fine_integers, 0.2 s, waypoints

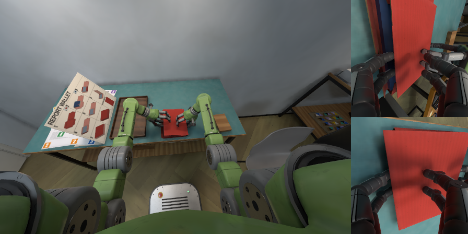R 533 -92 31, -1 44 -90, -1 90 44, 54, tips 19 -38 146, 18 32 146, -18 33 146, -18 -38 146. L 545 22 66, 1 -70 -71, 1 -71 70, 52, tips 18 33 147, 18 -35 147, -18 -35 147, -18 32 147. Base. Head -5 55. Camera 105 -7 740, 57 -5 -82, -9 -100 0
53328,-9234,3072,207,-30524,-7155,5407,1865,-3763,14640,1842,3244,14557,-1842,3320,14578,-1842,-3786,14647,54502,2173,6643,23655,188,35,5207,1840,3283,14661,1842,-3524,14700,-1842,-3532,14717,-1842,3237,14651,0,0,0,-878,9592

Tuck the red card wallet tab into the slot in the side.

53307,-9525,2891,247,-30551,-7152,3907,1865,-3411,14636,1842,3157,14658,-1842,3173,14674,-1842,-3186,14647,54489,2491,6672,23585,195,40,3431,1840,3293,14727,1842,-2870,14674,-1842,-2764,14611,-1842,3272,14656,-11,8,1,-895,9590
